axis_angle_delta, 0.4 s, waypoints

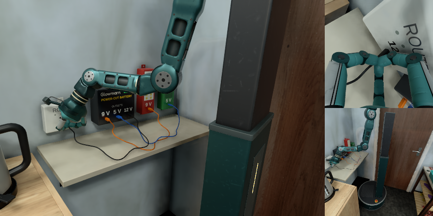R 508 159 88, 62 -13 -78, 19 -93 31, 0, tips 0 -9 137, 5 3 135, -9 5 137. Base. Camera -285 631 433, 56 -78 -29, -81 -59 5

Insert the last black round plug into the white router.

position: 0.8 -0.2 0.0; rotation: -0.04 -0.74 -0.67 0.7; gripper: 1.4; thumb: 0.0 2.0 -1.7; index: -2.0 -1.2 -2.2; middle: 2.4 -1.4 -2.5
base: 0.0 0.0 0.0
